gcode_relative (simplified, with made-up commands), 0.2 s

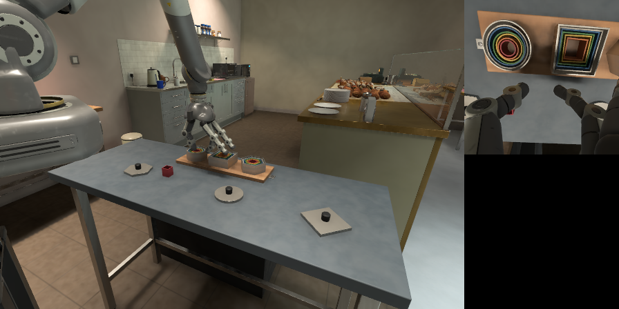R 541 201 948, 0 0 -100, 42 -91 1, 43, tips 0 -34 176, 30 123 159, 0 32 178, -30 124 158. Base. Camera 77 -549 1271, 59 71 -38, 77 -64 0

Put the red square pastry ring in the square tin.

G91 G1 X-42.1 Y11.6 Z-1.5 A0.1 B0.0 C0.3 S42.8
